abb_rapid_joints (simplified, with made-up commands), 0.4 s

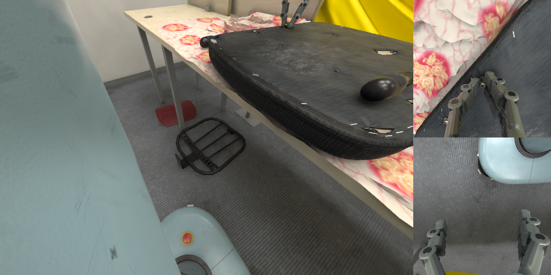R joints -24 0 136 0 -104 0, 217 -241 589, 0 0 -100, 0 100 0, 104. L joints 75 15 41 6 -108 -166, 677 403 822, 1 0 -100, 44 -90 0, 9. Torso joints 279. Camera 123 63 944, 34 52 -78, 83 -55 0
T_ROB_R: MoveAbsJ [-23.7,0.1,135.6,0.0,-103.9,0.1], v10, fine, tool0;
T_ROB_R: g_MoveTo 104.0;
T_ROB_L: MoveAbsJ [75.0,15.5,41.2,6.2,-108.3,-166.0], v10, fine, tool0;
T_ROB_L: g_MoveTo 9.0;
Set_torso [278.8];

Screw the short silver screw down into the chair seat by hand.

T_ROB_R: MoveAbsJ [-23.7,0.0,135.6,0.0,-103.9,0.0], v10, fine, tool0;
T_ROB_L: MoveAbsJ [74.9,15.5,41.6,6.3,-108.3,-141.0], v10, fine, tool0;
T_ROB_L: g_MoveTo 17.3;
